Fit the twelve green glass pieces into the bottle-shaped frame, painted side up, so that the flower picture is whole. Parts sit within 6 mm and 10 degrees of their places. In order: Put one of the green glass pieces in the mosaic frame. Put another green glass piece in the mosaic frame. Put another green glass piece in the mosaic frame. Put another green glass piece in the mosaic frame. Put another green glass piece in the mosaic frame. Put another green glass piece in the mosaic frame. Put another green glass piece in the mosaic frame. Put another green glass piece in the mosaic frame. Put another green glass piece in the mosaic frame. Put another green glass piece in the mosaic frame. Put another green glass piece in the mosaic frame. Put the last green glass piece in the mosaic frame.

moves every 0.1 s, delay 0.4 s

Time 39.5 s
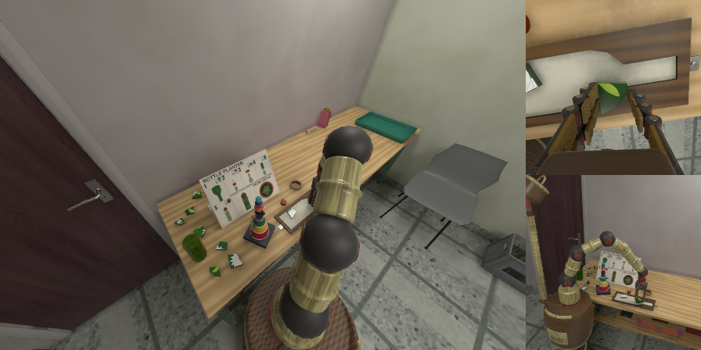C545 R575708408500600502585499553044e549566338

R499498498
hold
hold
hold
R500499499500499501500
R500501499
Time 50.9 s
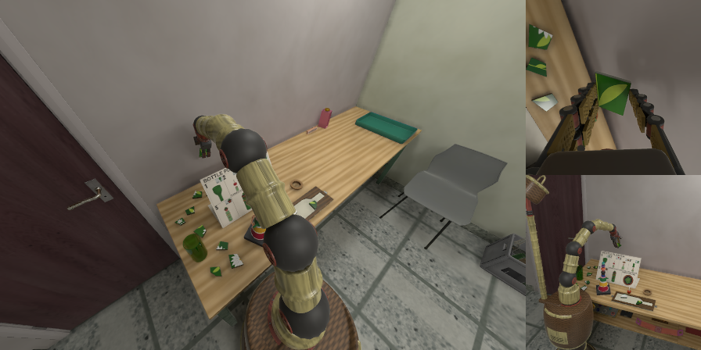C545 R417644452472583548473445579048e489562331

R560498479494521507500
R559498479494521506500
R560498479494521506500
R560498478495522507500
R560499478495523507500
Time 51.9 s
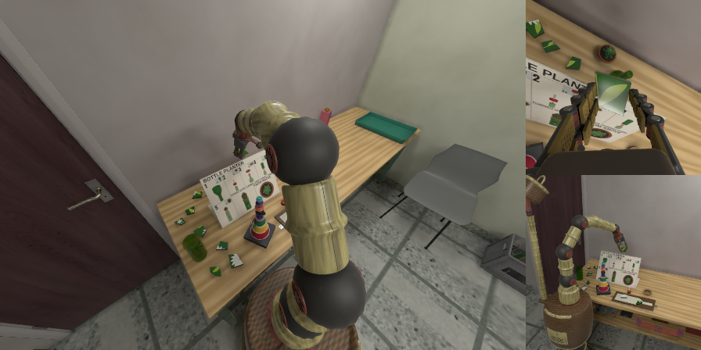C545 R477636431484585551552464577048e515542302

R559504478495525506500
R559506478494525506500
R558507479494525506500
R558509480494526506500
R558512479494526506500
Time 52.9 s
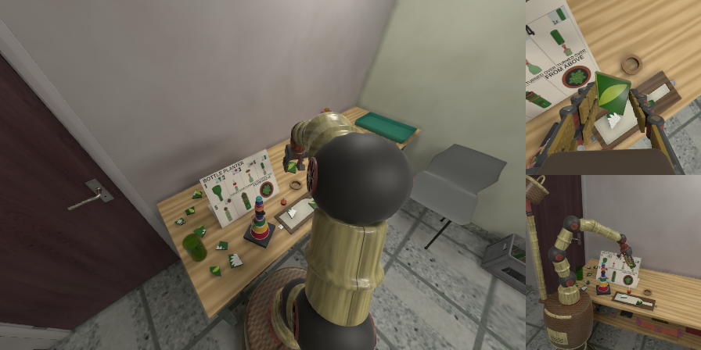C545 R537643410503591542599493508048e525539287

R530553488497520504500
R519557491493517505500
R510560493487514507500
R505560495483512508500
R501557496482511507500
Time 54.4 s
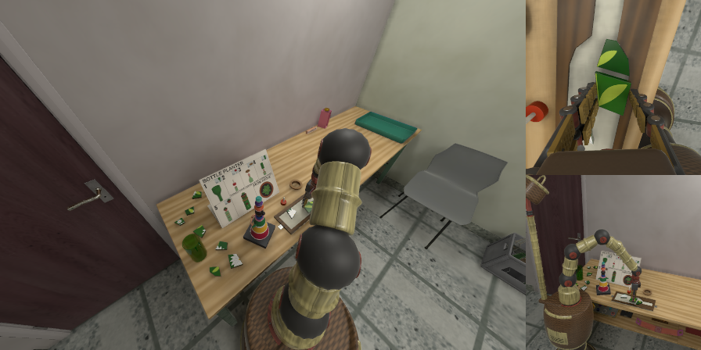C545 R565708398499600500578501438048e544563331

R499498499
R498498500
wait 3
R501500499
R502502499
R502503499
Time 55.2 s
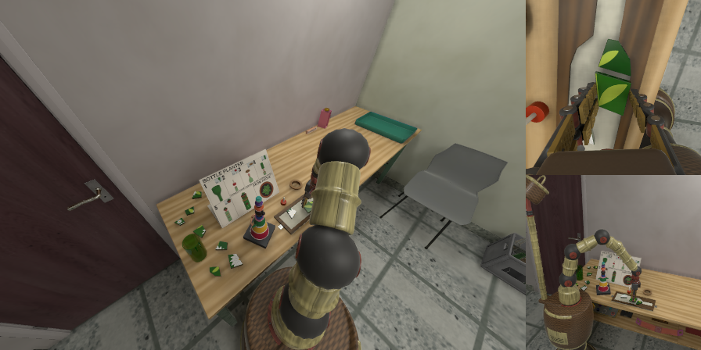C545 R565708399499600500578500438048e543563331

R501503499
R500503499
R500502499
R500502499
R500503499
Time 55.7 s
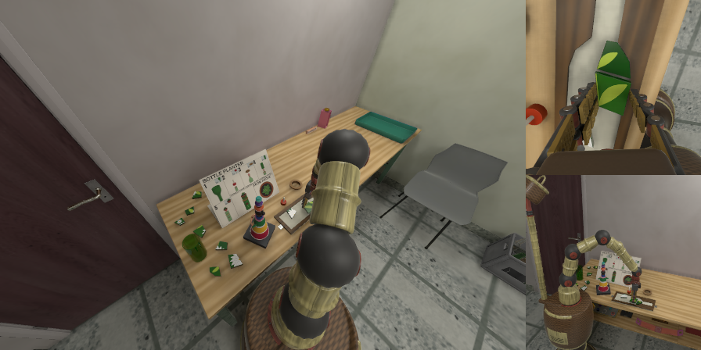C545 R565710399499600500578501438048e544564332

R500503499
R500501499
hold
R500498498
hold
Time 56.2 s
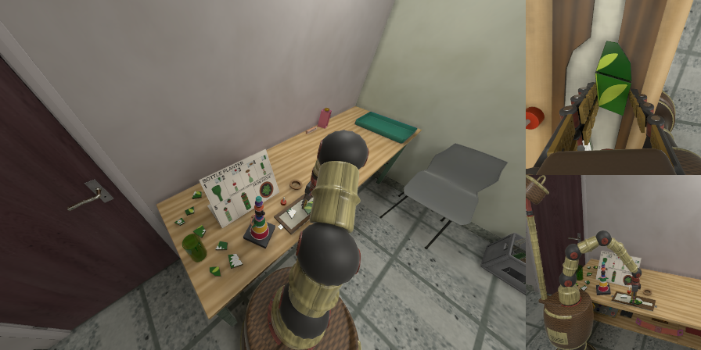C545 R566713399499600500578501438048e545566333

hold
R500498499500500500510
R500498499500500500508
hold
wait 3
R500497499
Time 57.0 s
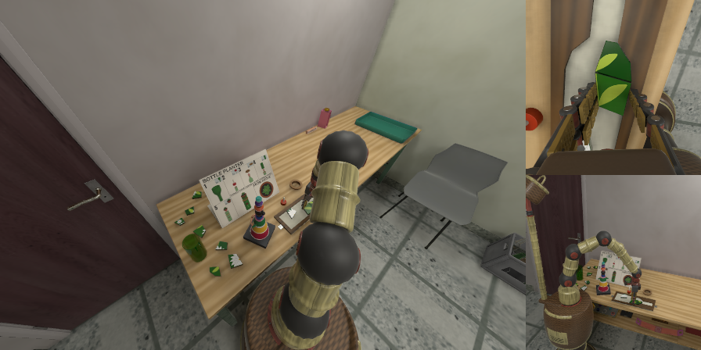C545 R566713399499600500578500438048e545566333

R500489499501500500500
R500478499502500499500
R500464499506501497500
R500453500511501496500
R500443501517501495500
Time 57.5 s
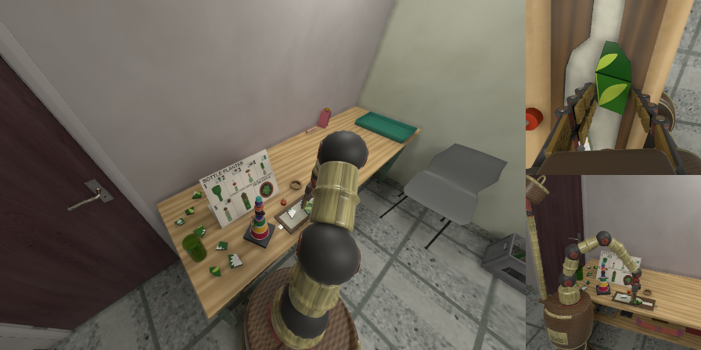C545 R566713399499600500578501438056e544565332

R499438501519501494500
R496436501517501495500
R492437503513501496500
R485439505507499498500
R477442507503497500500
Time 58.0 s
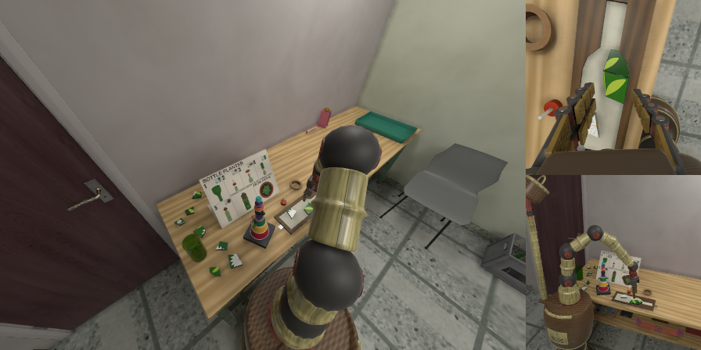C545 R566689400506598520578508437056e536549309

R465449508500494501500
R455456509500492502500
R447465510502491502500
R443473512504490501500
R440480512504489501500
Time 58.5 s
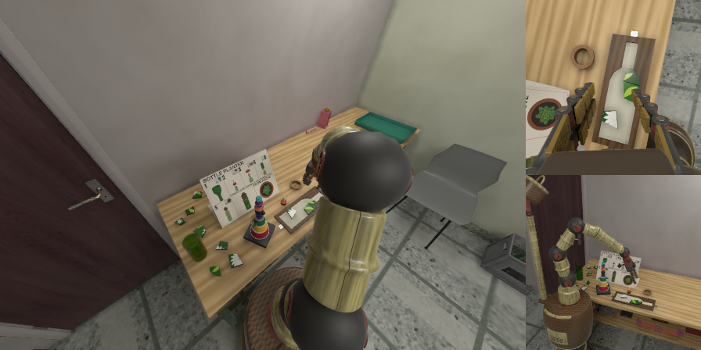C545 R557657403510592537579515441056e528540289

R438484513505489502500
R437487513505489503500
R437490512505490503500
R437493512505490503500
R436494513504490503500
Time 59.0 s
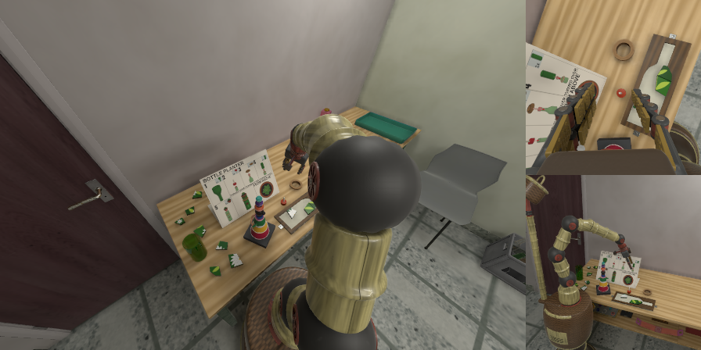C545 R528641409502590543588518457056e524538284

R436496513502490503500
R436498513501490503500
R436499513500491503500
R437499512500492503500
R437500512500492503500
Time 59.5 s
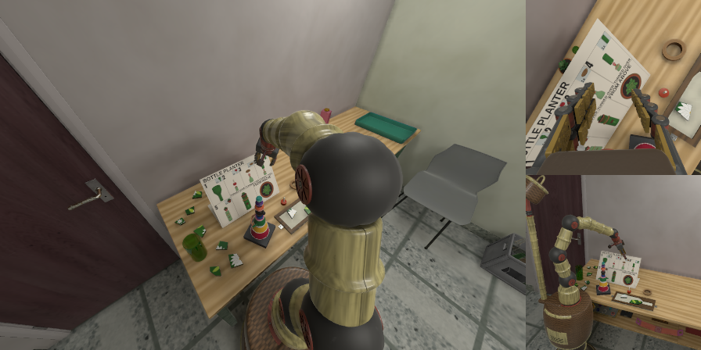C545 R493636417491586550594524475056e520539289

R436500512501492503500
R436501513501493503500
R436501513501493503500
R436502513500494503500
R437504512500494503500
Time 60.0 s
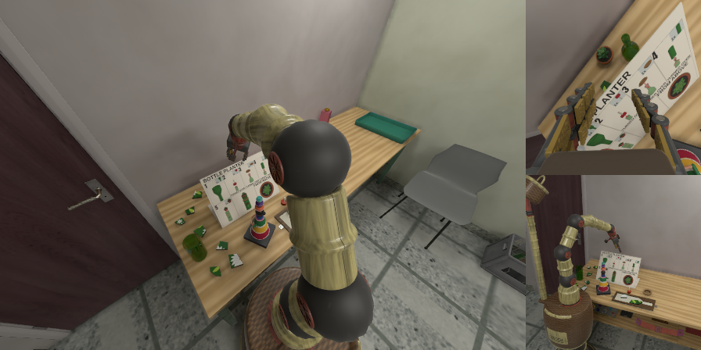C545 R459636424480585548595528489056e511542302

R441511511500495502500
R448521510499496501500
R466539506492498497500
R485555502485500492500
R495559500480501488500
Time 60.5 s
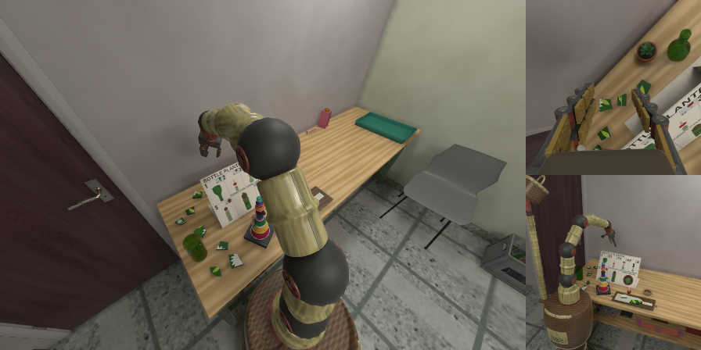C545 R425637431472584546595531500056e496550315

R499556499477501486500
R501554498479501486500
R503555497483502488500
R503555496489502493500
R502556497496502498500
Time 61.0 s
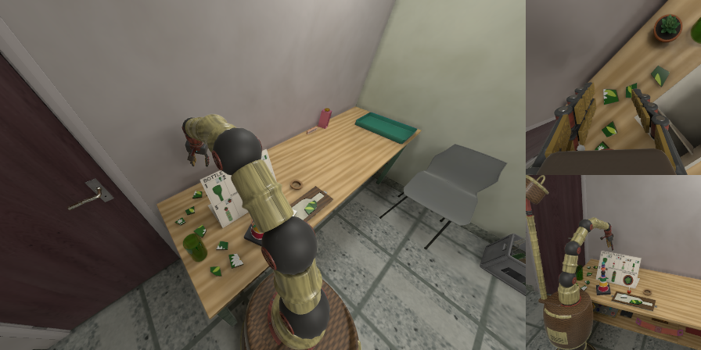C545 R412661433485596523598517495056e479570337

R502551498
R502542499501501500500
R501532499
R500524499
R501513499
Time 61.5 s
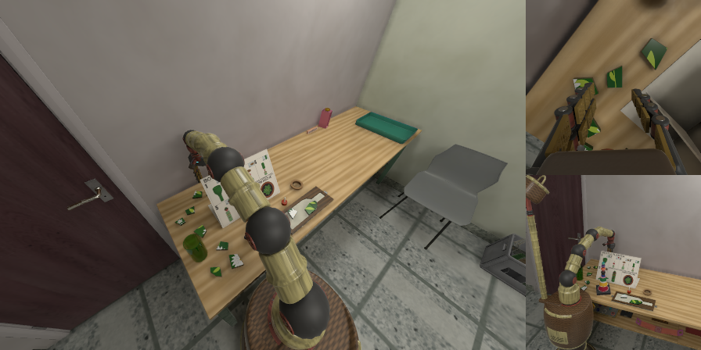C545 R413693432500600500599500489056e471592349

hold
hold
R501498499
hold
hold
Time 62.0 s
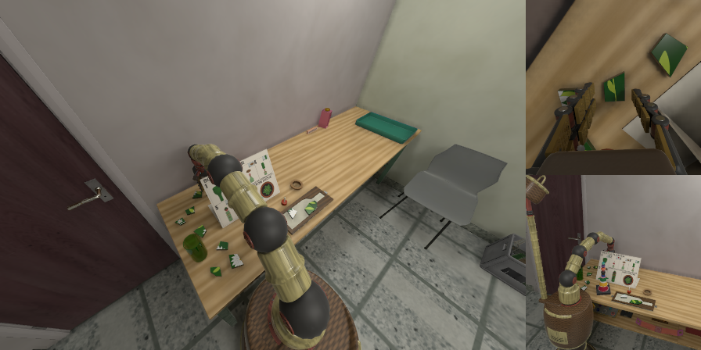C545 R413707432500600501599500489056e469598351

hold
R502498500
hold
hold
hold
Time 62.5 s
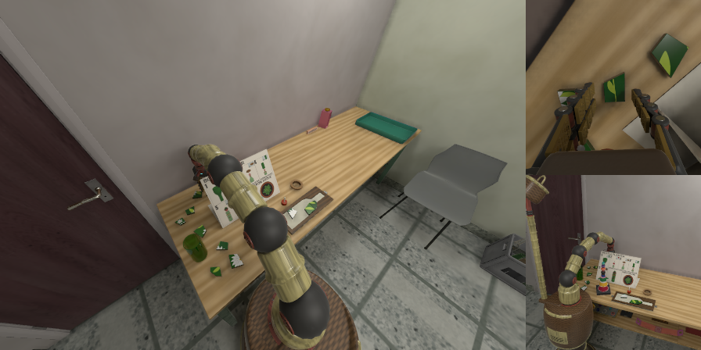C545 R413707432500600501599500489056e469598351

R501503498500500501493
R501507498
R501511498
R501512499500501500500
R501510499
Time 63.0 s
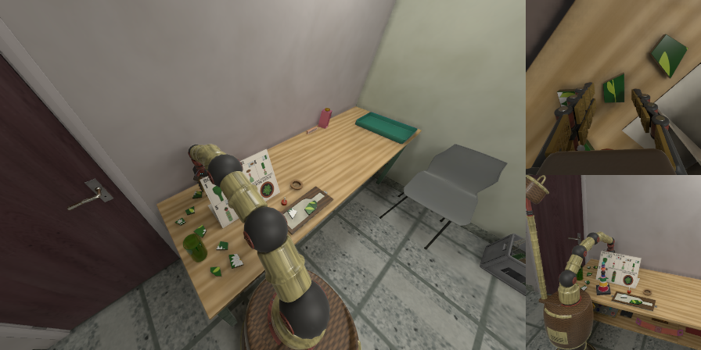C545 R413707432500600501599500489056e469598351

R501506499
R501502499
R501500499500500500483
hold
R502498499
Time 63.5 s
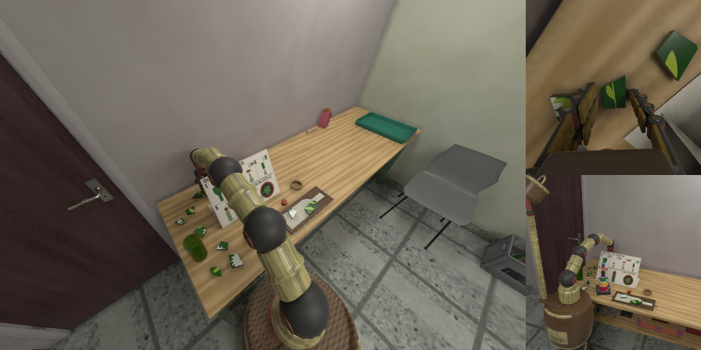C545 R413714432500600501599500488049e469601352

hold
hold
hold
R501489500500500501495
R501478500
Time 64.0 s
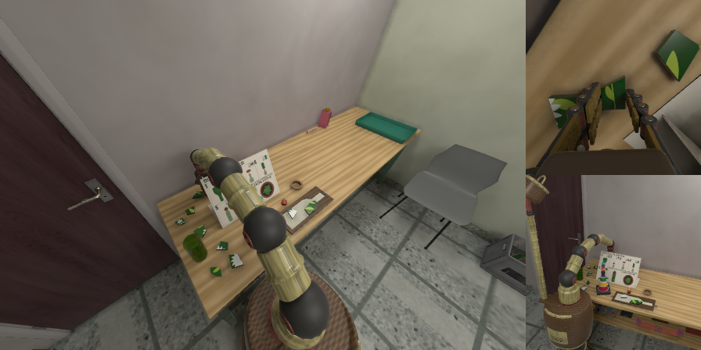C545 R413714432500600501599500488036e468601353

R500463500500499500500
R501454499
R500445499
R501440499500499500500
R501436500
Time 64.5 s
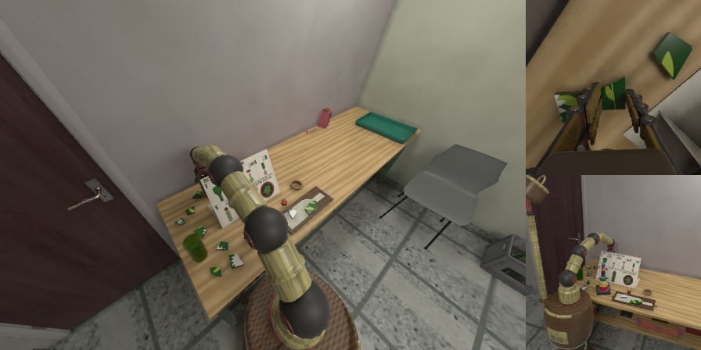C545 R413706432499600501599501488036e470597351

R501436500499499500500
R501436500499499500500
R502437501501499501500
R504437501507499504500
R507440500513499508500
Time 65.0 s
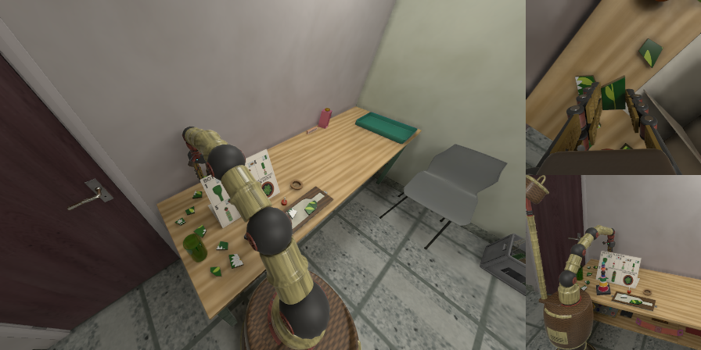C545 R413678432499600501599501490036e472585347

R515449499517501512500
R523462498520502513500
R534476499520503513500
R545487499519504511500
R554495498515506508500
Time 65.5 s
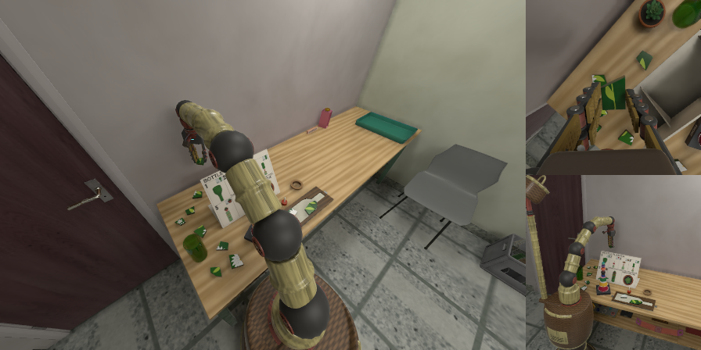C545 R417643432488598518599514492036e484563333

R560497496508507503500
R562497496502507500500
R563498496499508498500
R563498496499509498500
R563498495499509498500
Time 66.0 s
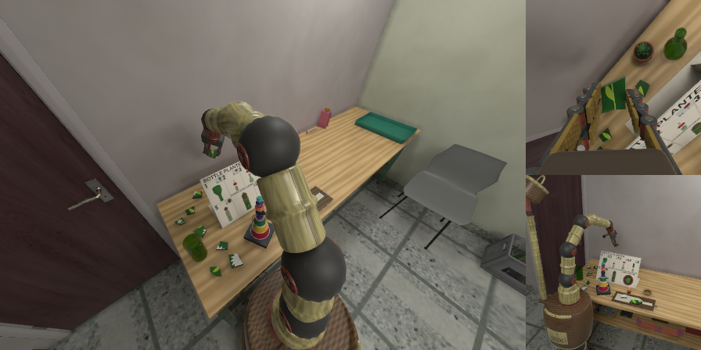C545 R441636432474584548594534491036e504546311

R563498494499509498500
R563499495499509498500
R563500496499509498500
R563500496499510498500
R563501495499511498500
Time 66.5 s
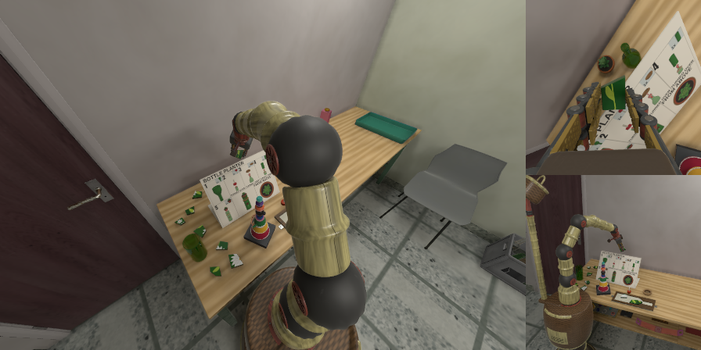C545 R474636429483585551592532477036e515541301

R563502495499511498500
R562503495500510498500
R562504495500510498500
R562506495499511499500
R562508495499511499500
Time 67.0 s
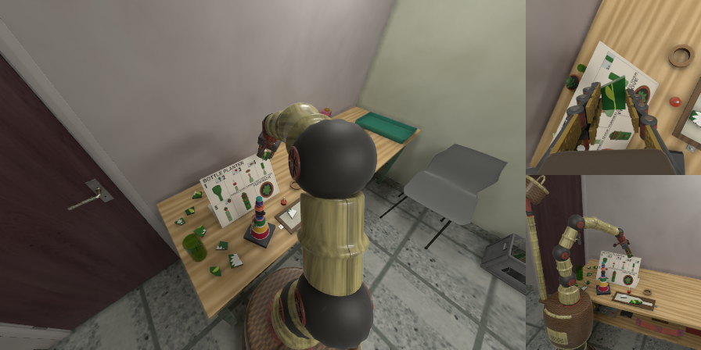C545 R508637427494585552587530460036e522539295

R562510495499511498500
R562512495500511498500
R560516495500511498500
R558522494499510498500
R554528495499509499500
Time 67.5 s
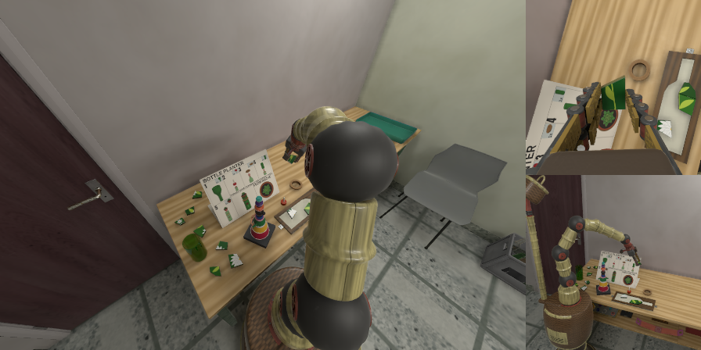C545 R542641425505586551578529445036e527540295

R549536495499508499500
R541543495497507499500
R530551496493505501500
R519556497488503503500
R510559496481501506500
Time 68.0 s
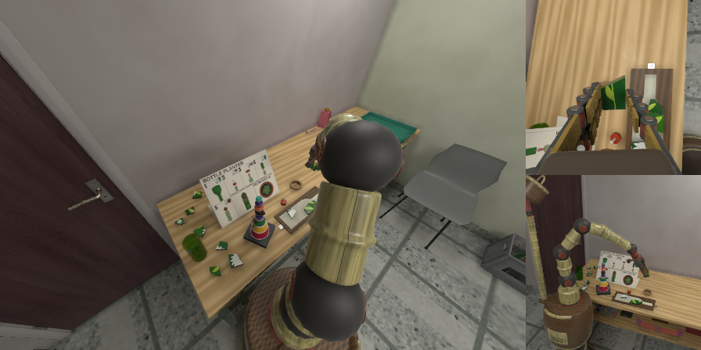C545 R572655423514586549568527432036e534544303

R504556496477500508500
R501552497477499509500
R500547497481499507500
R499539497488500504500
R499529496494500502500
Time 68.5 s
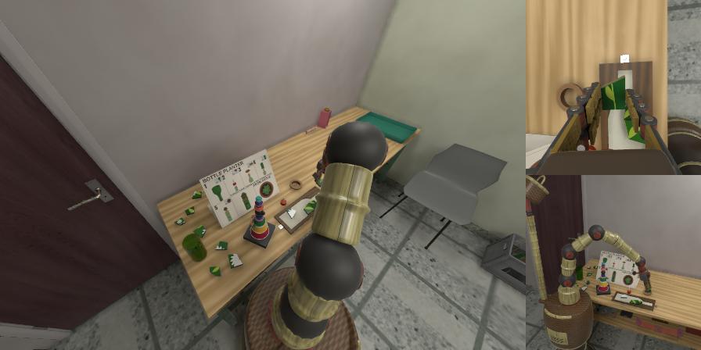C545 R581686421508597522563512423036e546558327

R499519497
R500511498
R500505499
R500500499
Re504495511
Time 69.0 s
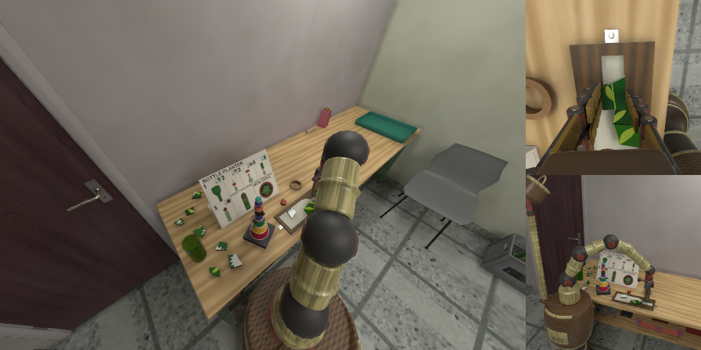C545 R581707420501600501563500422036e552572343

R499498499500500501500
hold
hold
hold
hold
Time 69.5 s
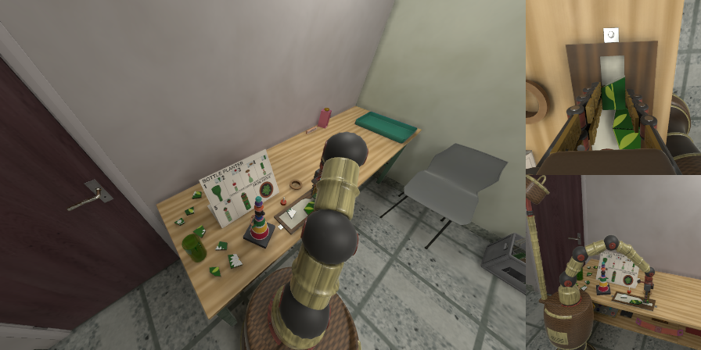C545 R581708420500600501563501422036e552573344

R500497498
hold
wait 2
R499499498499500499500
R499501498
R499502498
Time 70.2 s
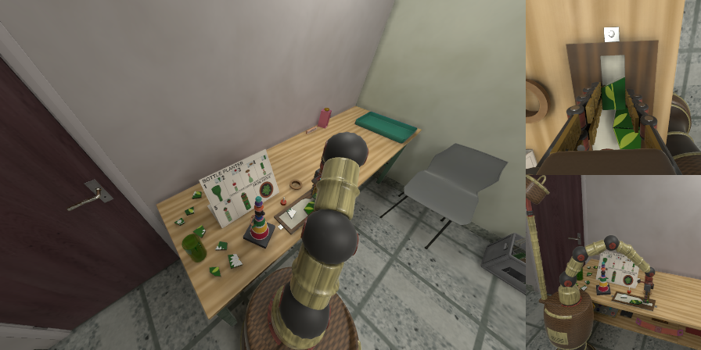C545 R581708420500600501563501422036e552573344

R500503498
R500503498
R499503498
R499502498
R499503498
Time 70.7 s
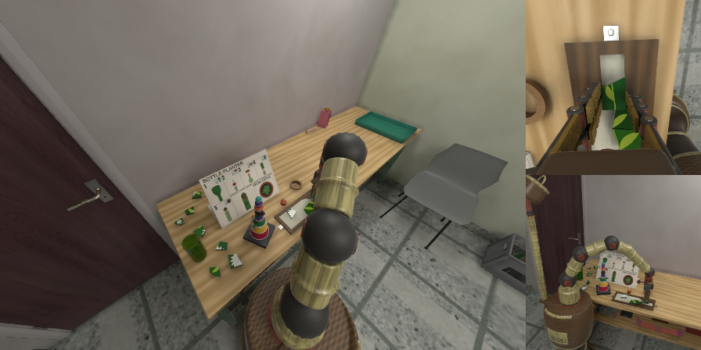C545 R581710420501600500563500422036e552574344

R500502499
R500501499
R500499499
hold
hold
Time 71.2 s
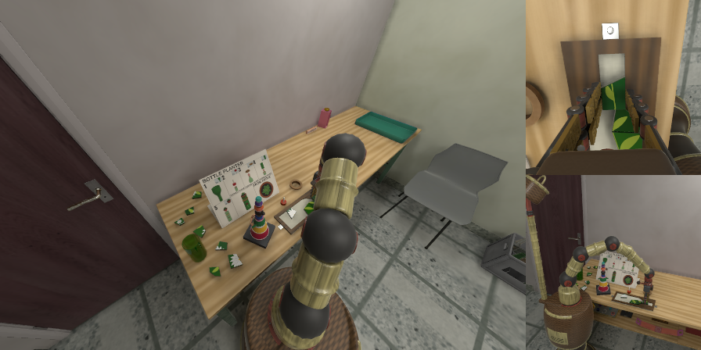C545 R581713420501600500563500422036e552576345

R500499499500500500510
R500499499500500500508
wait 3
R500497499
R500492499
R500483499502501499500
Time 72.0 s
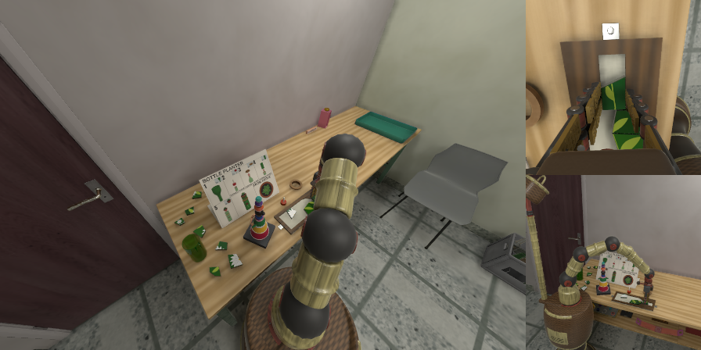C545 R581713420501600500563500422037e552576345

R500472499505503498520
R500460499509505497500
R501450500516507495500
R500444501523509494500
R498441501525510494500
